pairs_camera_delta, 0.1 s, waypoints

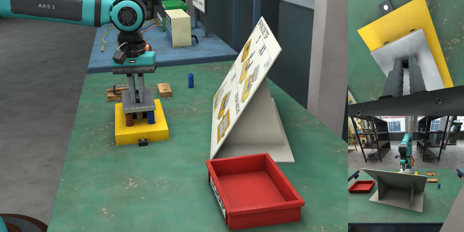R -99 -51 1094, 7 92 38, -99 3 10, 11. Camera 465, -6 -92 -38

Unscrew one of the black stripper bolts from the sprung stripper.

position x=+0 y=+0 z=+0 rotation rx=-1.1 ry=-20.6 rz=-7.9 grip=-11
